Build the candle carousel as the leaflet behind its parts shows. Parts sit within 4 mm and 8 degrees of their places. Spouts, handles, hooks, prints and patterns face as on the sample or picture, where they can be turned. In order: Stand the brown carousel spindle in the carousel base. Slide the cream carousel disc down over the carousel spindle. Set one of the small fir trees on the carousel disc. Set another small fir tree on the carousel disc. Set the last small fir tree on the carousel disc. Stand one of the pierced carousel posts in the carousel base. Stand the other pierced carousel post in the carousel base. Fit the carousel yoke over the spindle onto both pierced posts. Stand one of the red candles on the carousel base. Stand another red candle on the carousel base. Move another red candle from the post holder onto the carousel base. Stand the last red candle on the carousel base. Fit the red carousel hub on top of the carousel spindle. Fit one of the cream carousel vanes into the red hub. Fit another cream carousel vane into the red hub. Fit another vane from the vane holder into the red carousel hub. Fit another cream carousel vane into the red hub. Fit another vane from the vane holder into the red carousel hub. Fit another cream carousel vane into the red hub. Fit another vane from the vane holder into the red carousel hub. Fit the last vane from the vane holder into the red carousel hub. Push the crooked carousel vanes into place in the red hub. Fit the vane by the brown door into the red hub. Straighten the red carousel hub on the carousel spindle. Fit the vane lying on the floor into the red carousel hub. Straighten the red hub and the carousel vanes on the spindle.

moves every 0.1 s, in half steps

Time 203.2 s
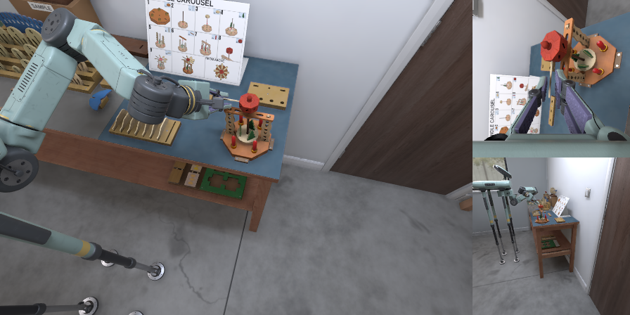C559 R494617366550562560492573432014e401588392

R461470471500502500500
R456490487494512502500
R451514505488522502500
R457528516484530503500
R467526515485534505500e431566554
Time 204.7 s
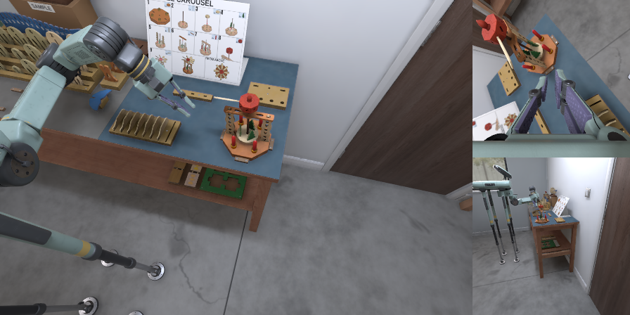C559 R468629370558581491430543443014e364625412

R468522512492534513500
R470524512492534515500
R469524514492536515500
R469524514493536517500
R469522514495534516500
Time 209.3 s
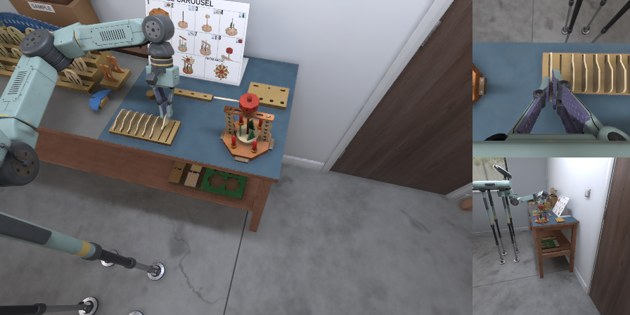C559 R449648384496590456402505520003e363612411

R557460521498474473500
R557460521499472471500
R557462520498472469500e481496500
R557460520500472468500e481496500
R556462518503472470500
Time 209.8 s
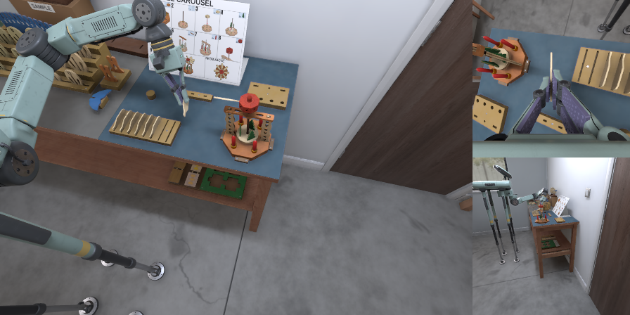C559 R464638390529586458405530497003e360612410

R557462515503472472500
R559464513503472472500
R560464510505472471500
R559466506508472472500
R560466504510472472500
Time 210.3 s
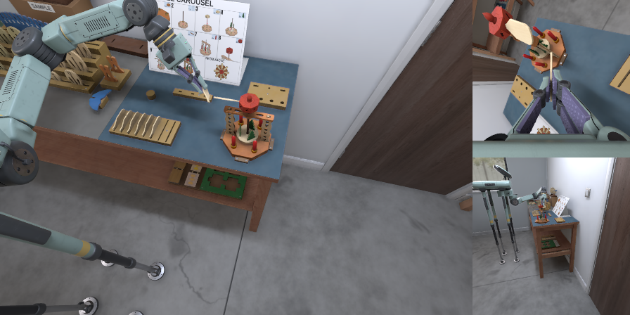C559 R479628393558577473419553476003e358610410

R563464505512472473500
R559466502513472475500
R562470491512478477500
R560476477509484482500
R542486474
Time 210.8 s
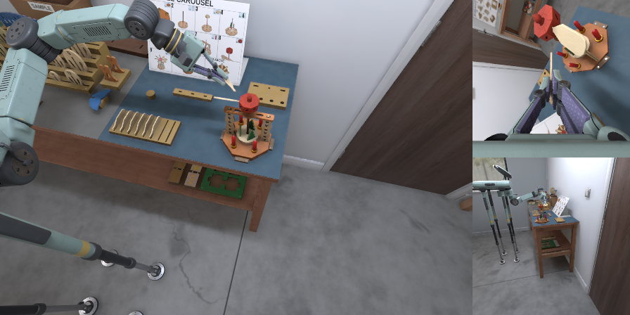C559 R495620392576564494438571467003e362602408

R524496476501496497500
R512500484
R505502490
hold
hold
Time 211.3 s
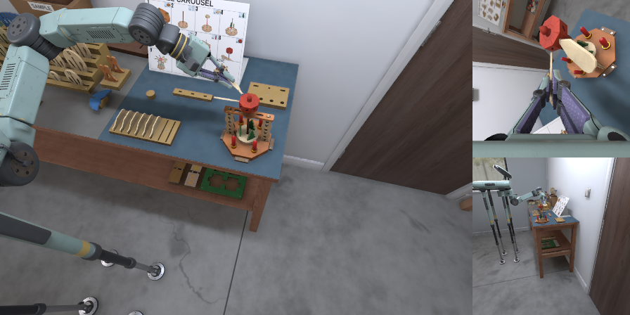C559 R499619388577563496439572466003e365600408

hold
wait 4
R503502497
R504504492499502498500
R503504491
R504502492
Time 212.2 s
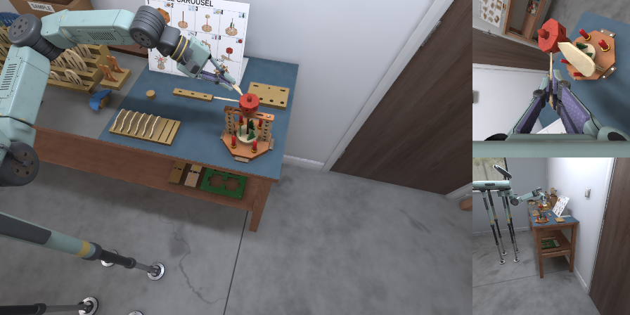C559 R499620386578563495440572466003e365600408

R504500494
R504500494
R503500495
R501500497
hold
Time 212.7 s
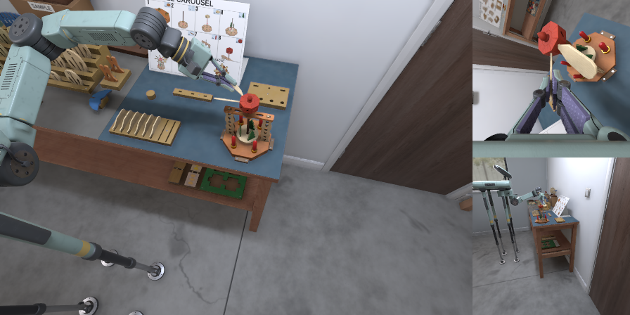C559 R500620385578563495439572466003e366600407

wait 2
R504500494
R506498487503498501500
R508498485
R506498486503500501500
R506498492
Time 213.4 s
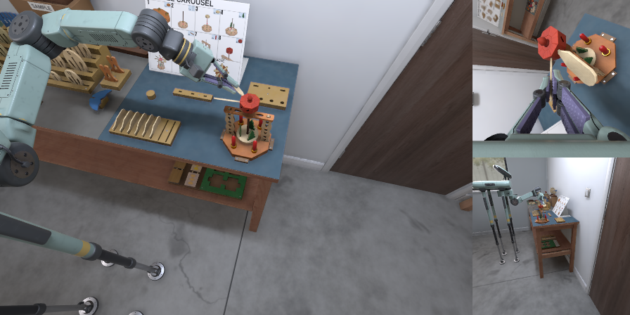C559 R501620383577564497439572467003e368598407

R503498495
R501498497500500500500
hold
hold
hold
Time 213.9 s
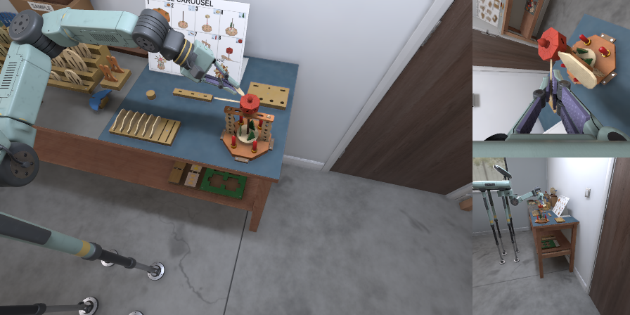C559 R502620382577564497439572468003e369597406

R495500497500492500510
R491500492500482500508e496486495
R487502487500474500500e501490496
R486502483499466498500e510494497
R486500483499462498500e523502499
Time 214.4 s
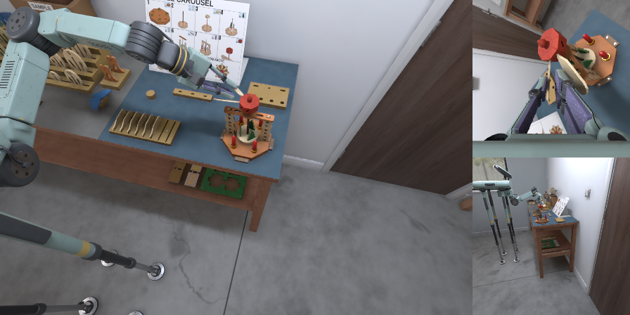C559 R499620379576563513448572455014e369595405

R485500480499462498500e535510499
R487500479499460498500e544504494
R491500478499460498500e554504491
R493500477500462500500e562498484
R492502475500460500500e572502481
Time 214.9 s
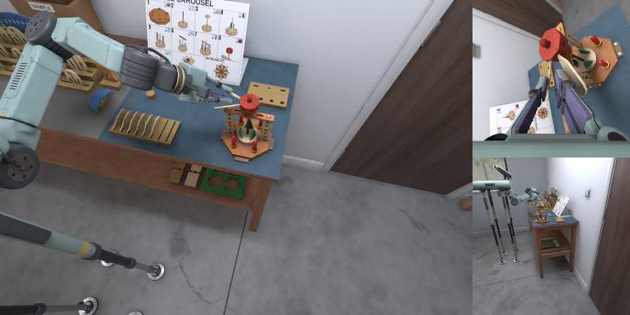C559 R496620374568562538467573440014e381596404

R494502475500460500500e571488473
R498502473500460500500e569476465
R500502475500462500500
R501502477500464500500
R501502483500472500500
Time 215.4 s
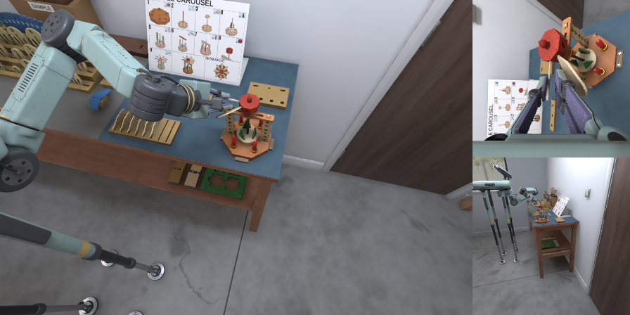C559 R496620367552562559490573432014e398591395

R502500487500480500500
R499500492500488500500
R501500496
R501498502500498500500
R501496504
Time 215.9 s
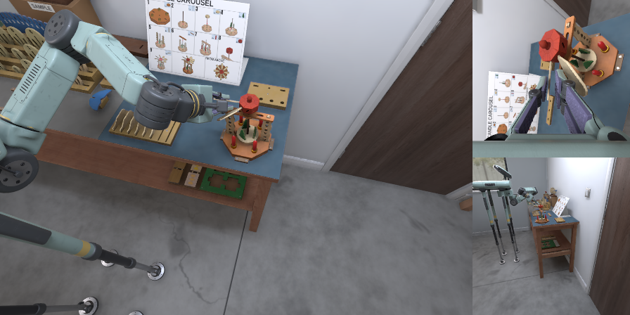C559 R496620366547562563495573432014e403589391

hold
R501498502
hold
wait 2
R493492492
R486484483
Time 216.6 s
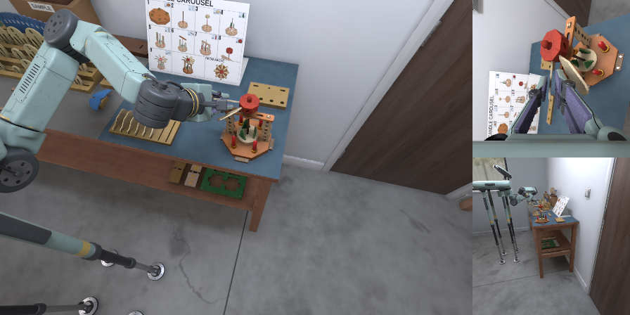C559 R495619365547562563495573432014e403589391

R472472471
R460468469500502500500
R451488484494512500500
R448516508488524502500
R452528520484532503500e422556563
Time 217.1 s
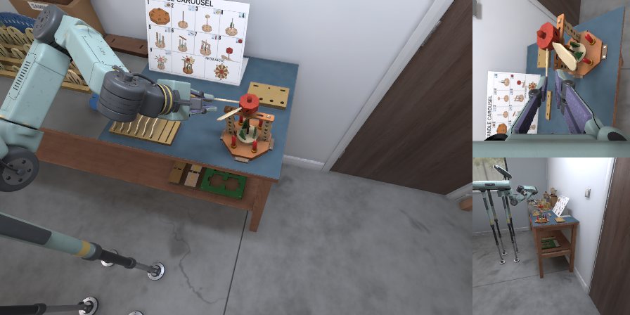C559 R484616362554565553487569429014e394588395

R462526519485534505500e424564558
R467524515485536505500e426570551
R467522515485536505500
R467522515483536507500
R467524515484536509500
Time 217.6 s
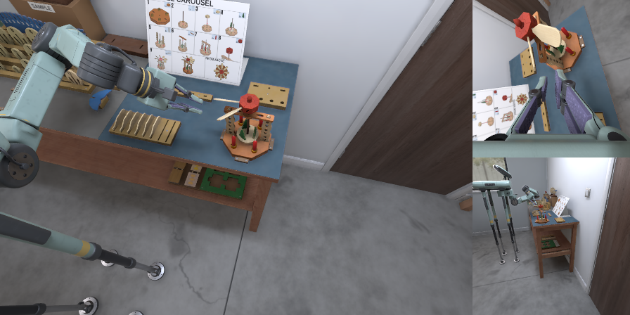C559 R475622366563574524460558429014e375606408

R467522515486534509500
R466522513486534509500
R466522513487534511500
R467524515487536513500
R465524515489536512500
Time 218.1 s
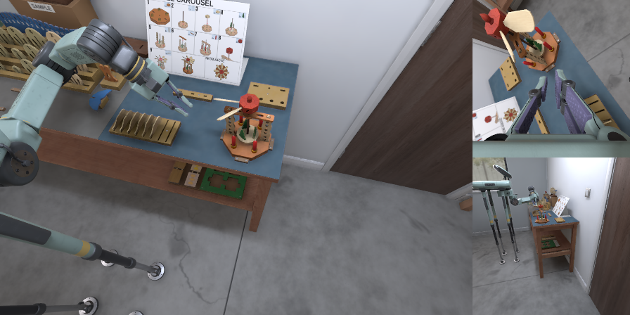C559 R466628370559580495434545440014e362622412

R465524515490536514500e484552501
R465524515490536514500
R467522515492536513500
R464522514492534515500
R464522514493534517500
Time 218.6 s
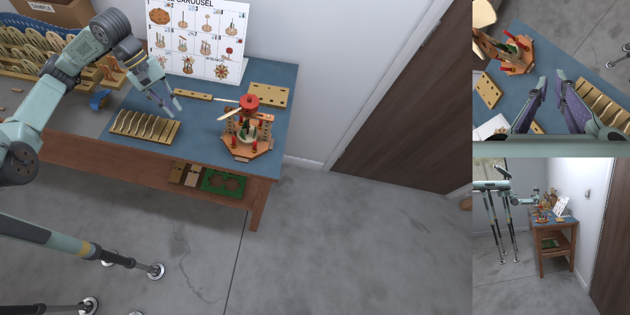C559 R456634374543585471413531462014e359633412

R465522515495534516500
R465522515497536516500e500494500
R463522516497536518500e488466502
R463522516497536518500e480448502
R465522515499534517500
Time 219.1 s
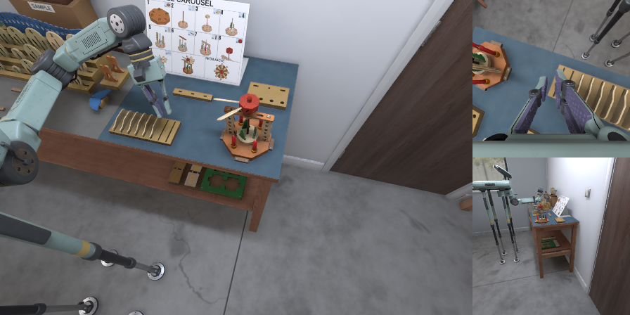C559 R447640378518589458402516491014e357629412

R464522518499536517500e491440499
R466522517501536516500e484426497
R462522519501534516500e487422494
R461530517502530514500e491442492
R464538518502524512500e487450492
